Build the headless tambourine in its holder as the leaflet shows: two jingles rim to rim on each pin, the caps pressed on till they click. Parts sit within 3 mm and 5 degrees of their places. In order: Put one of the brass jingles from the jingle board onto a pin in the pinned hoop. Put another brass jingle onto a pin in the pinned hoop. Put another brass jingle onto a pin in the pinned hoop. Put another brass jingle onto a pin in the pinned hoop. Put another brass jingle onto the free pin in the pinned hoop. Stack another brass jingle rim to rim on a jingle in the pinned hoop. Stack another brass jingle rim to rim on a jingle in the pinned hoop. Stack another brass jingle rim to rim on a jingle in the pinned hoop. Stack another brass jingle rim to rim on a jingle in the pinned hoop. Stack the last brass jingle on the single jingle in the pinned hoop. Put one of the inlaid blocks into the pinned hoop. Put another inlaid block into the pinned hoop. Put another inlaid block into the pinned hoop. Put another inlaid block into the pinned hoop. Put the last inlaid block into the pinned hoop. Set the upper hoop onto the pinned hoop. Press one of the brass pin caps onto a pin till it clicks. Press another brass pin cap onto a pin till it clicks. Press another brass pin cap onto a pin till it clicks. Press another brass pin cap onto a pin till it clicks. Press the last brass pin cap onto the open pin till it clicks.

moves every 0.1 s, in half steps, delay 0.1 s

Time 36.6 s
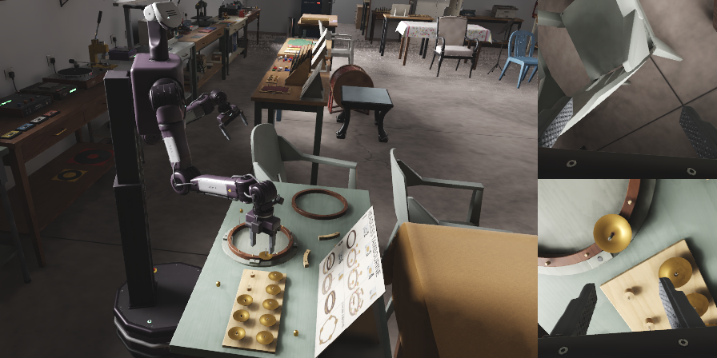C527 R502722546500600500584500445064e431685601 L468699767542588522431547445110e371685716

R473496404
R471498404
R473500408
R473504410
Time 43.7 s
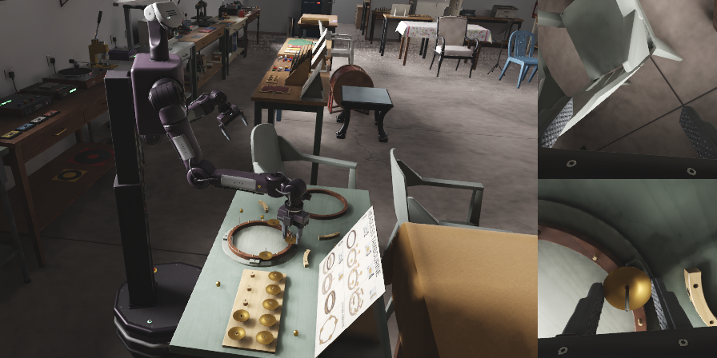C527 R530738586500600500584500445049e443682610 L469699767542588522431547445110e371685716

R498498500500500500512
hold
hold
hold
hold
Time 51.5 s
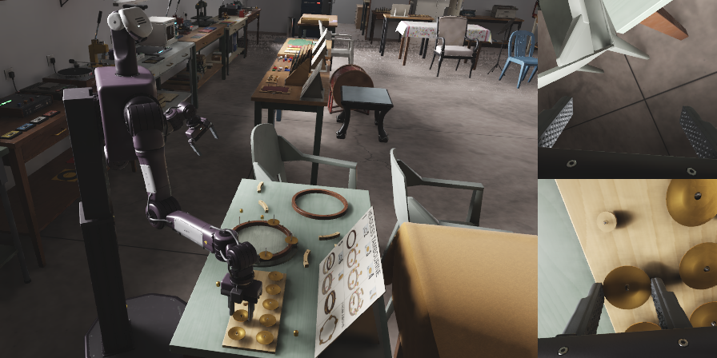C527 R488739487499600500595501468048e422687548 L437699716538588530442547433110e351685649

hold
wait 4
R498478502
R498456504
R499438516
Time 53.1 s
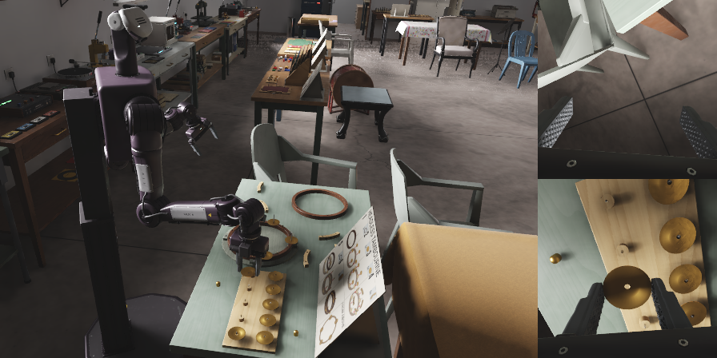C527 R493721519500600500595500468048e413688552 L437699717538588530442547433110e351685649

R497500604
R493498604
R491498602
R487500601
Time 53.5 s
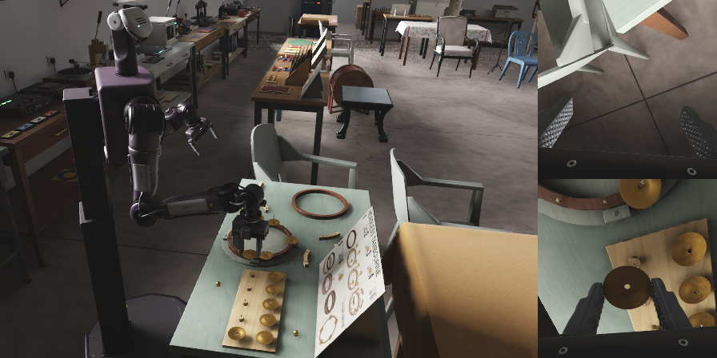C527 R492721542500600500595500468048e407688553 L437699717538588530442547433110e350685649

R485500601
R483498601
R479500599
R477500599
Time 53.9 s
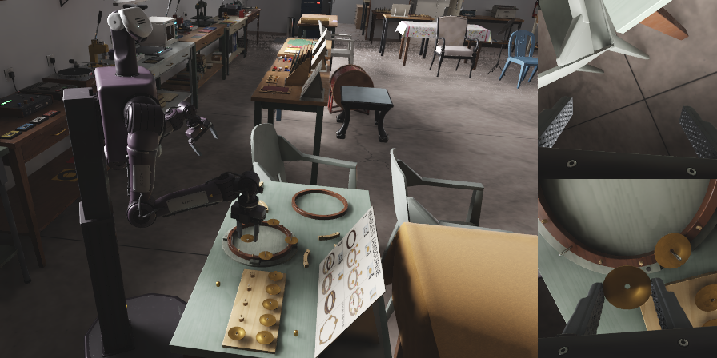C527 R489721565500600499595500468048e404688550 L437699717538588530442547433110e350685649

R475500599
R473498597
R471498597e516502505
R469500592e517502511
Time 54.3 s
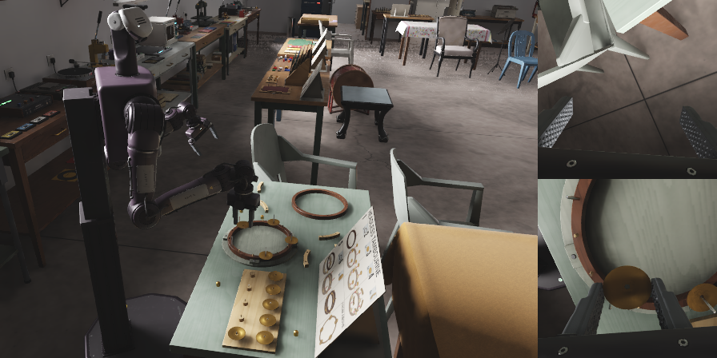C527 R484721587500600499595500468048e406688548 L437699717538588530442547433110e350685649

R471500587
R476500567
R484498543
R491498520
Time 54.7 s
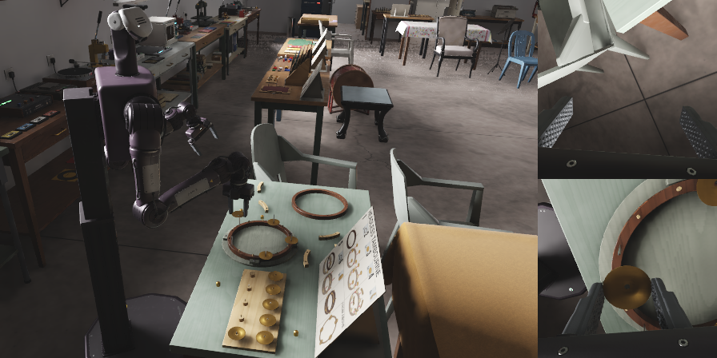C527 R478722604500600499595500468048e410688549 L437699717538588529442547433110e350685649

R498498506
hold
hold
R498500498
hold
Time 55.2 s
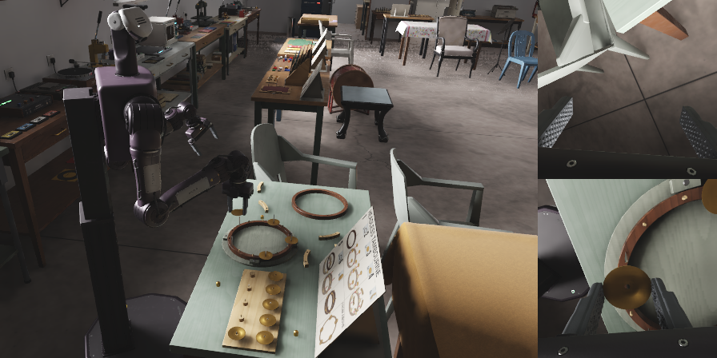C527 R478721606500600500595500468048e411688550 L437699717538588529442547433110e350685649

R502504506
R505512518
R505518522
R503522516
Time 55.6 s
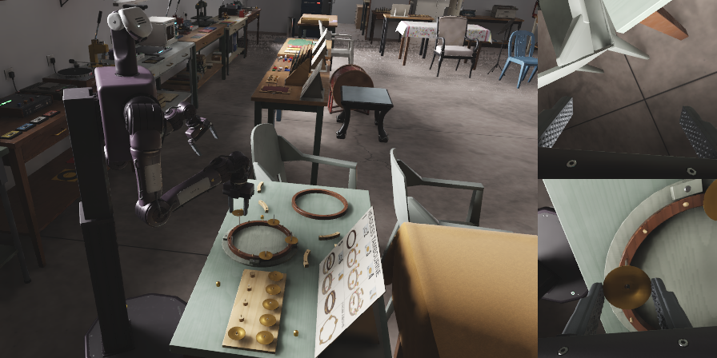C527 R479724608499600500595500468048e412688551 L437699717538588530442547433110e350685649

R502522508
R500520500
R498524498
R498536498
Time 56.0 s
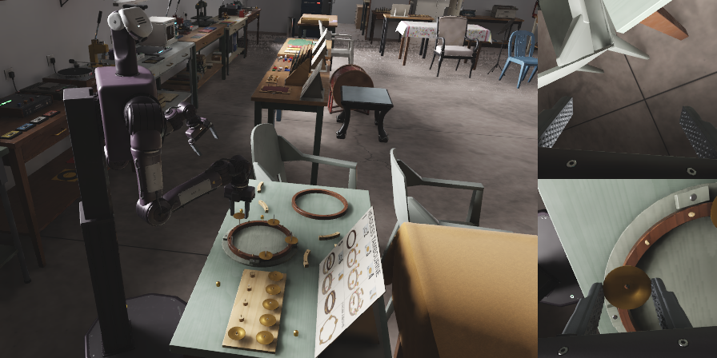C527 R480729610500600500595500469048e412689553 L437699717538588529442547433110e350685649

R500540500500500498500
R498538500
R498526500
R498510498
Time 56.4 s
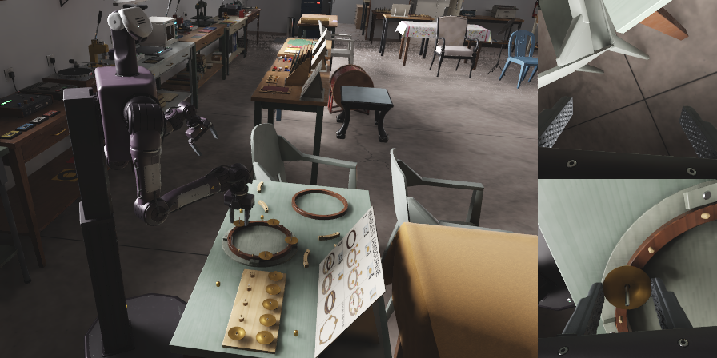C527 R479737610500600500595500469048e410689554 L437699717538588529442547433110e350685649

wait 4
R500500498
hold
hold
R498500498
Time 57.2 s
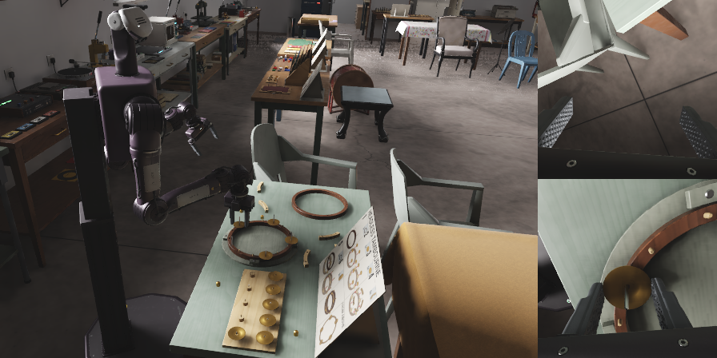C527 R480738610500600500595500468048e409689554 L437699717538588529442547433110e350685649

hold
hold
R498500498500500500512
hold
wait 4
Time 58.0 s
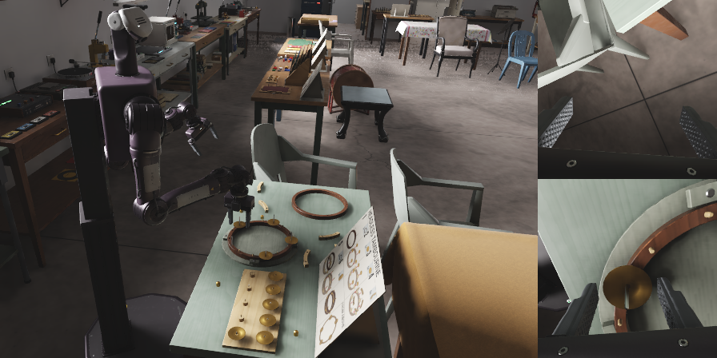C527 R479738610500600500595500468060e409689554 L437699717538588529442547433110e350685649

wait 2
R500480498
R500458496500500500503
R503440484
R508432466
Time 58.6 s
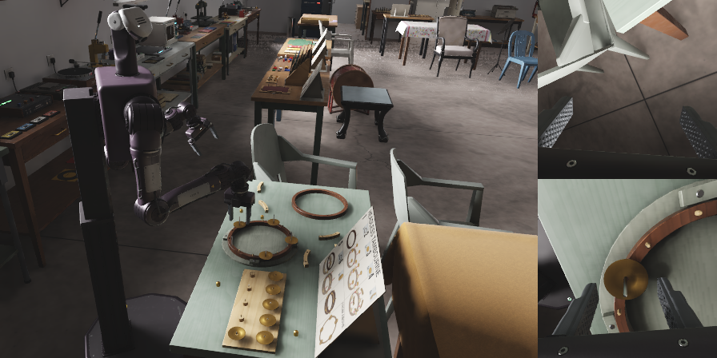C527 R480732609500600500595500469060e410689553 L437699717538588529442547433110e350685649

R515444439
R520466417
R523484407e476498497
R525492401
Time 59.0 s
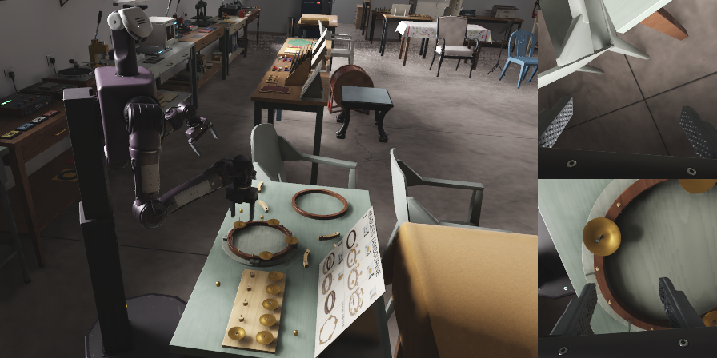C527 R484722594500600500595500469063e410688549 L437699717538588529442547433110e350685648

R523498399
R523500399
R521498399
R519500399
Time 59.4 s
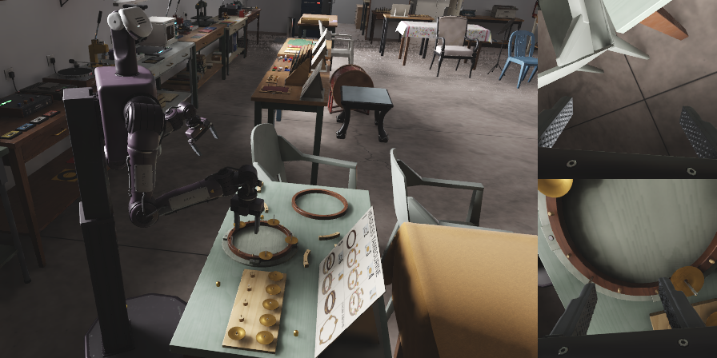C527 R489721572500600500595500469063e405688551 L437699717538588529442547433110e350685648

R517500399
R515498397
R511498396
R509500396
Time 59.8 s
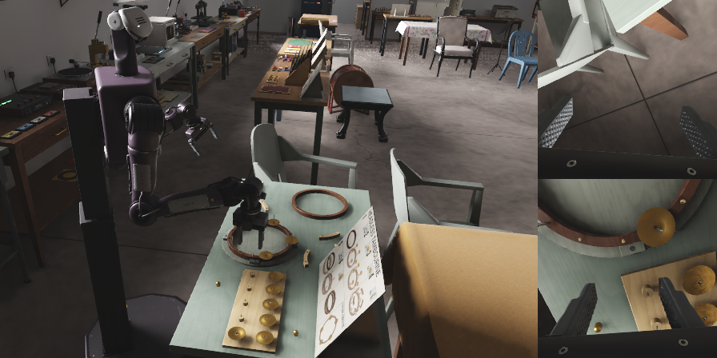C527 R493721549500600501595500469063e405688553 L437699717538588529442547433110e350685649

R507500398
R505498398
R499498396
R495498396
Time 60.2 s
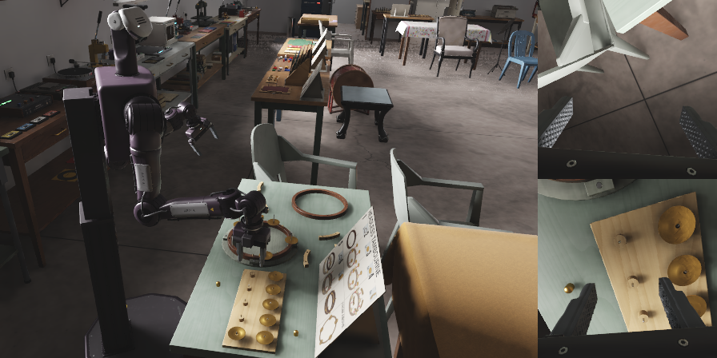C527 R494721526500600501595500469063e410688553 L437699717538588530442547433110e350685649

R491498397
R487498397
R485498399
R483498401
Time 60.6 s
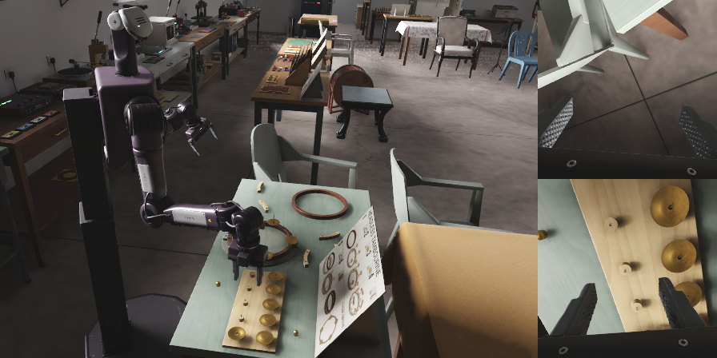C527 R492721503500600501595500469063e417688550 L437699716538588530442547433110e350685648

R483500401
R483504403
R483510409
R484516419
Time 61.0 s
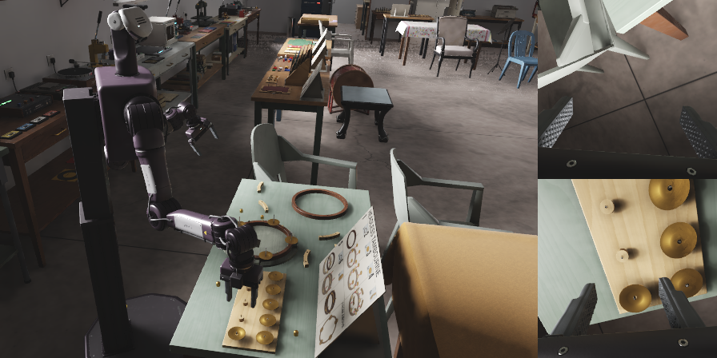C527 R488723481500600501595500469063e424686543 L437699716538588530442547433110e351685648

R489522443
R494524468
R497514488
hold
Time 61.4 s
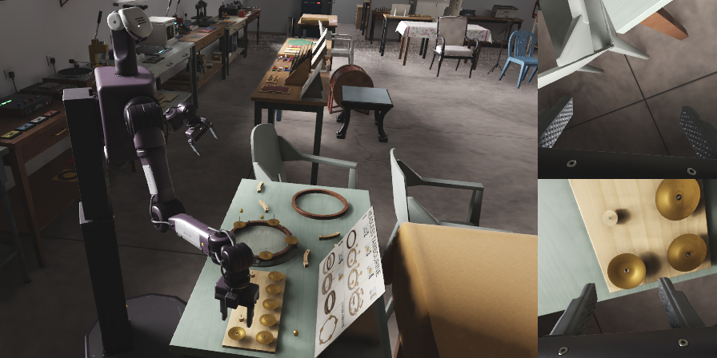C527 R487728470500600501595500469063e428683538 L437699716538588530442547433110e351685648

hold
hold
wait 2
R496498502
hold
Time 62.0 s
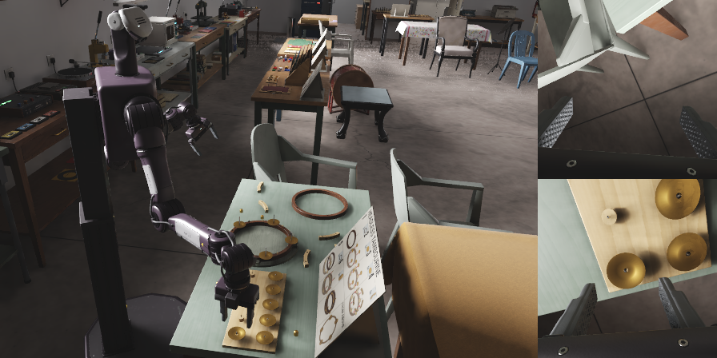C527 R487728470500600500595500469063e427683537 L437699716538588530442547433110e351685648

hold
hold
R498510502
R498524502
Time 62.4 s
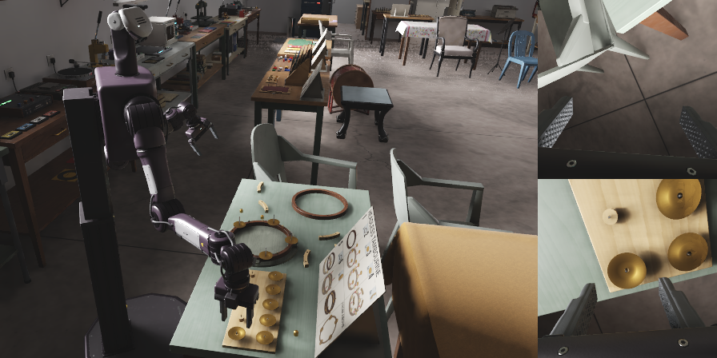C527 R486728470500600500595500468063e427684538 L437699716538588530442547433110e351685648

R498534502
R498538502
R498534502
R498526502
